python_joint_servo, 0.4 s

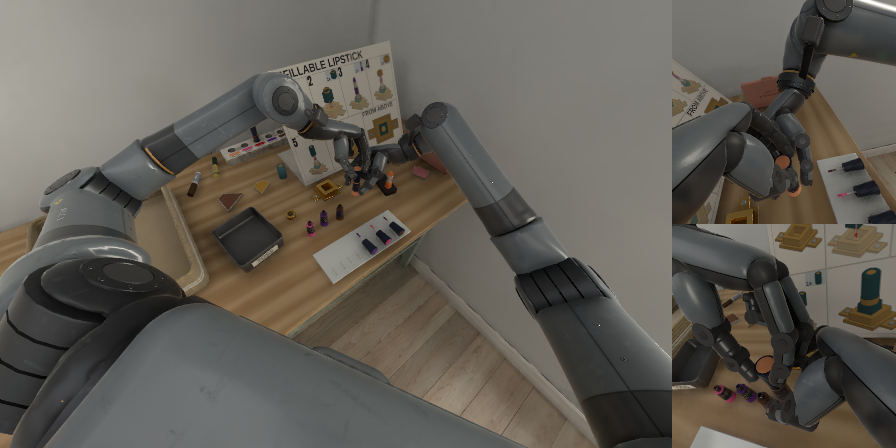R joints 57 17 -37 79 91 -81 22, 520 130 92, -72 29 -63, 53 81 -23, 17, tips 17 23 124, 26 69 125, 6 43 72, -13 41 63. L joints 31 69 -21 108 -88 60 -162, 516 131 144, -15 -41 -90, -92 39 -3, 14, tips 17 -32 123, 25 -61 124, 6 -64 125, -14 -43 56. Torso joints 546. Base. Head 22 54. Camera 118 27 491, 55 22 -81, 37 -93 0
right.servo_j([1.002, 0.297, -0.652, 1.372, 1.595, -1.416, 0.377])
right.gripper.move(0.017)
right.move_thumb(0.017, 0.023, 0.124)
right.move_index(0.026, 0.069, 0.125)
right.move_middle(0.006, 0.043, 0.072)
right.move_ring(-0.013, 0.041, 0.063)
left.servo_j([0.541, 1.210, -0.370, 1.889, -1.532, 1.051, -2.829])
left.gripper.move(0.014)
left.move_thumb(0.017, -0.032, 0.123)
left.move_index(0.025, -0.061, 0.124)
left.move_middle(0.006, -0.064, 0.125)
left.move_ring(-0.014, -0.043, 0.056)
torso.move(0.546)
base.move(0.000, 0.000, 0.000)
head.move(0.377, 0.943)

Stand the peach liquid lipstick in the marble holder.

right.servo_j([1.030, 0.297, -0.633, 1.324, 1.609, -1.435, 0.305])
right.move_thumb(0.017, 0.024, 0.124)
right.move_index(0.025, 0.069, 0.125)
right.move_middle(0.006, 0.044, 0.075)
right.move_ring(-0.013, 0.040, 0.066)
left.servo_j([0.538, 1.218, -0.362, 1.895, -1.525, 1.054, -2.827])
left.gripper.move(0.000)
left.move_thumb(0.018, -0.043, 0.120)
left.move_index(0.025, -0.056, 0.123)
left.move_middle(0.006, -0.055, 0.122)
left.move_ring(-0.013, -0.043, 0.056)
head.move(0.378, 0.943)
